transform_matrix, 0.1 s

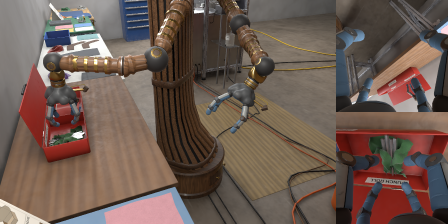R -267 -853 994, -14 2 -99, 5 -100 -3, 80, tips 0 -51 178, 49 0 178, 0 49 178, -49 0 178. L 407 -547 990, -44 -40 -81, 69 -72 -2, 160, tips 0 89 179, 90 0 179, 0 -90 179, -90 0 179. Base. Camera 643 -1505 1599, -41 76 -51, 89 46 -3
right matrix: 0.989 0.050 -0.142 -0.267 0.054 -0.998 0.023 -0.853 -0.141 -0.031 -0.990 0.994; gripper: 0.080; thumb: 0.000 -0.051 0.178; index: 0.049 0.000 0.178; middle: 0.000 0.049 0.178; ring: -0.049 0.000 0.178
left matrix: 0.571 0.695 -0.437 0.407 0.572 -0.719 -0.395 -0.547 -0.588 -0.024 -0.808 0.990; gripper: 0.160; thumb: 0.000 0.089 0.179; index: 0.090 0.000 0.179; middle: 0.000 -0.090 0.179; ring: -0.090 0.000 0.179
base: 0.000 0.000 0.000

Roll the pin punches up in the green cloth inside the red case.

right matrix: 0.995 0.046 -0.084 -0.283 0.046 -0.999 0.000 -0.842 -0.084 -0.004 -0.996 0.987; gripper: 0.075; thumb: 0.000 -0.048 0.178; index: 0.043 0.000 0.177; middle: 0.000 0.043 0.177; ring: -0.044 0.000 0.177
left matrix: 0.572 0.695 -0.436 0.407 0.572 -0.719 -0.395 -0.547 -0.588 -0.023 -0.808 0.990; gripper: 0.159; thumb: 0.000 0.090 0.179; index: 0.090 0.000 0.178; middle: 0.000 -0.089 0.178; ring: -0.090 0.000 0.178
